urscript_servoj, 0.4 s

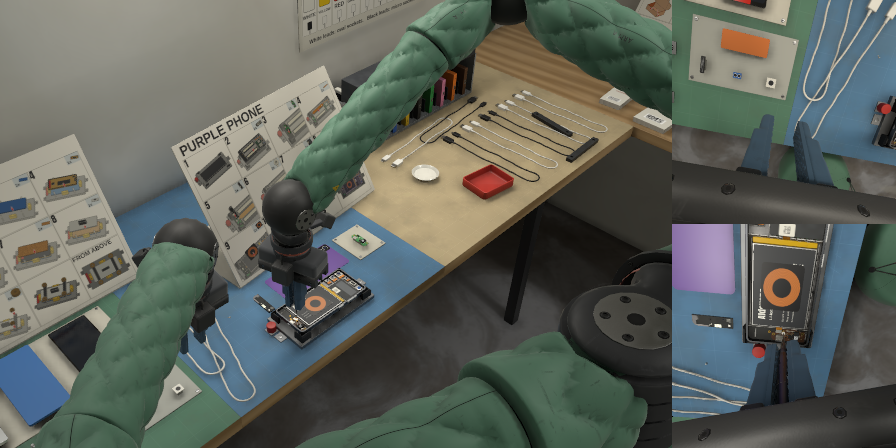R joints 104 -2 -121 96 -77 58 157, 648 240 79, 0 0 -100, -92 -38 0, 9. L joints 86 78 -95 123 76 -77 50, 634 450 141, 16 1 -99, 6 -100 0, 22. Torso joints 736. Base. Camera -92 758 994, 59 -49 -64, -64 -77 0
servoj([1.8187, -0.0294, -2.1114, 1.6668, -1.3484, 1.0123, 2.7428]) # right
rq_move(235) # right
servoj([1.4943, 1.3662, -1.6592, 2.1437, 1.3349, -1.3405, 0.8730]) # left
rq_move(205) # left
set_torso([0.736])
set_base([0.000, 0.000, 0.0000])

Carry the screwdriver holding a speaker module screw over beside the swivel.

servoj([1.8170, -0.0314, -2.1120, 1.6652, -1.3493, 1.0116, 2.7438]) # right
rq_move(254) # right
